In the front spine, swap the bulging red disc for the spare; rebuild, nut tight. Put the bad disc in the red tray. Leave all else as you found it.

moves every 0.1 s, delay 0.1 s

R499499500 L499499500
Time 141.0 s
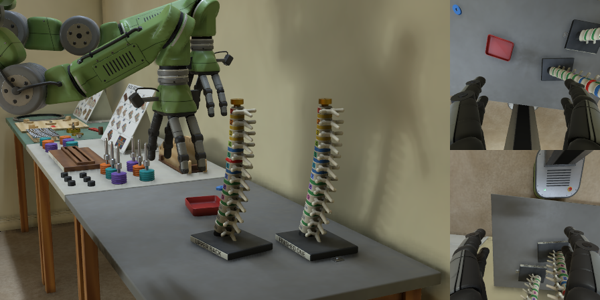C511 R472564562500600500449500586126t518426647i518574647m482574647r482426647e399528563 L483551666500600500551500414126t518574647i518426647m482426647r482574647e407504655

B500503498
B499513492
B499525484
B499537476
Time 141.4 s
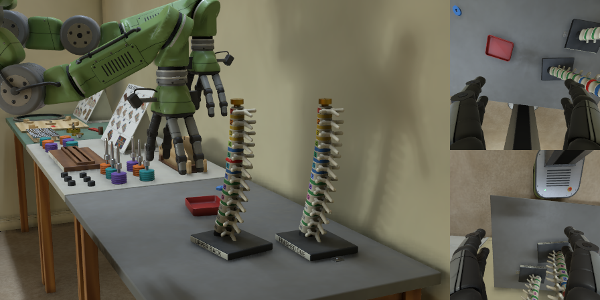C511 R470564562499600500450499587126t518426647i518574647m482574647r482426647e398528564 L483551666499600500550501413126t518574647i518426647m482426647r482574647e407504656

B499547470
B498555466
B498559463
B499561461
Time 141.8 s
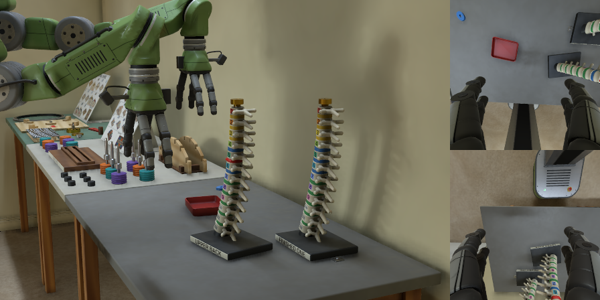C511 R455564572500600500459500591126t518426647i518574647m482574647r482426647e385527577 L476551674500600500542500409126t518574647i518426647m482426647r482574647e402504669

L500500498 B499559462
B499555464
B499549467
R499500499 B499541473
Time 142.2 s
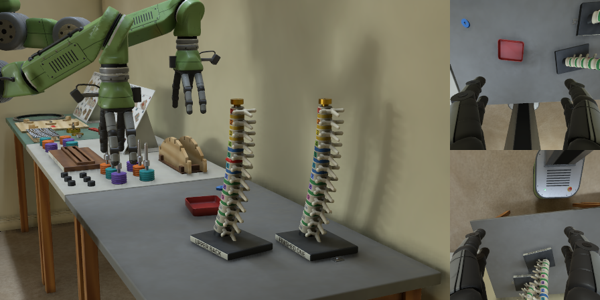C511 R439564583500600500469500595126t518426647i518574647m482574647r482426647e370528597 L472551682500600500531500405126t518574647i518426647m482426647r482574647e397504686

B498532480
B499519488
hold
hold
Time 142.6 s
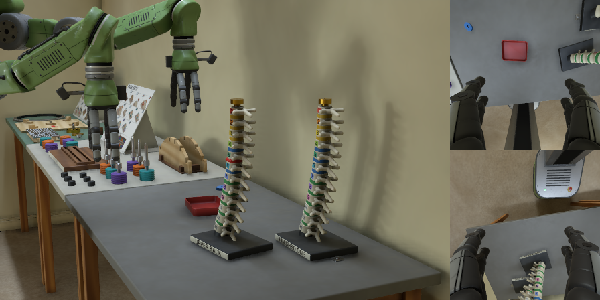C511 R431563590500600499475501597126t518426647i518574647m482574647r482426647e362528609 L470551687500600499526499403126t518574647i518426647m482426647r482574647e395504695

hold
hold
hold
hold
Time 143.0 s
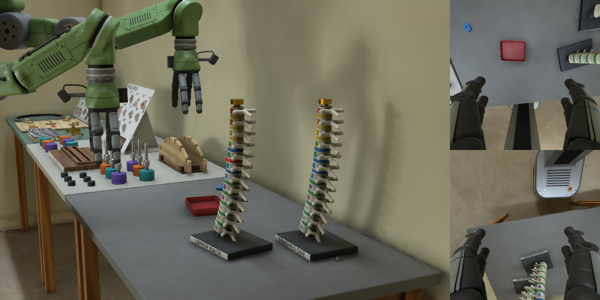C511 R432564587500600500474500597126t518426647i518574647m482574647r482426647e362528608 L471552684500600500526501403126t518574647i518426647m482426647r482574647e395504695

hold
hold
hold
hold
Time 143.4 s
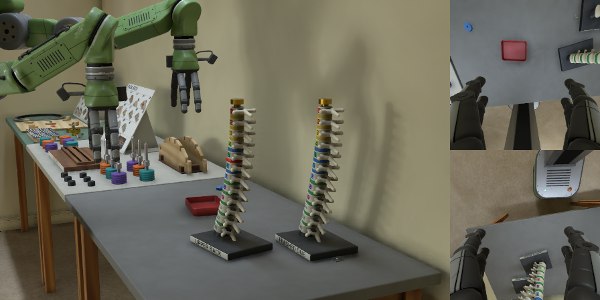C511 R432564589500600500474500597126t518426647i518574647m482574647r482426647e362528609 L470551686500600500526500403126t518574647i518426647m482426647r482574647e395504695

hold
R499502500e501503500 L498502501e501503500
R498507501e501509500 L498508501e501508500
R498513502e500514500 L498514501e501514500
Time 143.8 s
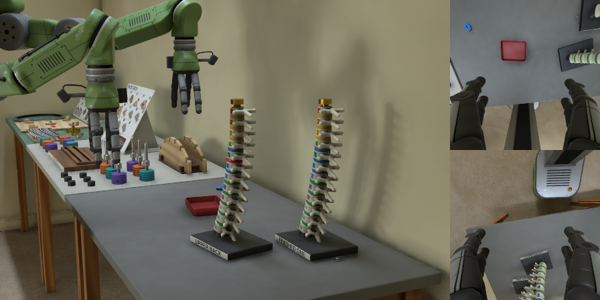C511 R432565588500600500474500597126t518426647i518574647m482574647r482426647e362528609 L470552685500600500526500403126t518574647i518426647m482426647r482574647e395504695

R499518501e500518500 L499517501e501518500
R499522500e501522500 L499522501e501522500
R499527500e500526500 L499526500e500525500
R499525501e500525500 L499525500e500524500
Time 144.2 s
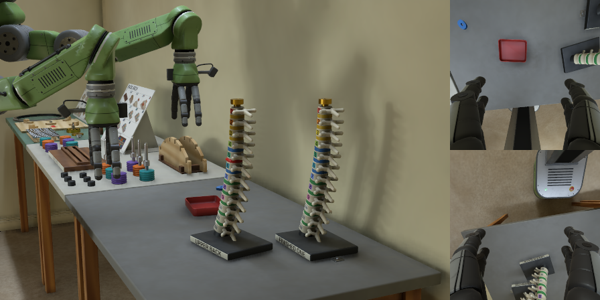C511 R432574588500600500474500597126t518426647i518574647m482574647r482426647e362536609 L470562685500600500526500403126t518574647i518426647m482426647r482574647e395512695

R499523501e501524500 L499523500e501522500
R499521500e501522500 L499521501e501522500
R499520500e501521500 L499520501e501522500
R499520501e501521500 L499520501e501521500
